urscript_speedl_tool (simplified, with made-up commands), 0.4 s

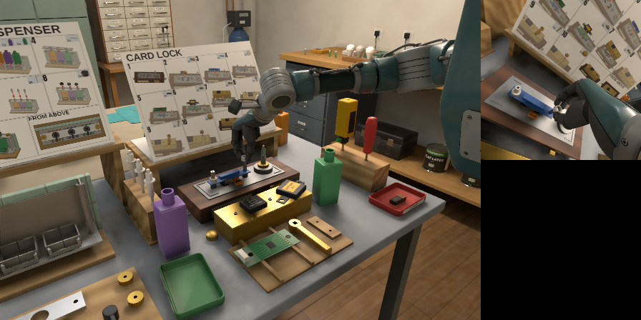R 6 374 804, -1 100 0, -56 0 83, 10, tips 15 34 124, 24 58 125, 6 60 125, -10 43 56, -22 42 51. Camera 1288, -1 44 90, 100 1 0

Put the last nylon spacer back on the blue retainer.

speedl(in_tool([0.001, -0.001, 0.005, 0.00, 0.00, 0.00]), a=5)
rq_move(255)
set_thumb([0.000, 0.000, 0.000])
set_index([0.000, 0.000, 0.000])
set_middle([0.000, 0.000, 0.000])
set_ring([0.000, 0.000, 0.000])
set_little([0.000, 0.000, 0.000])
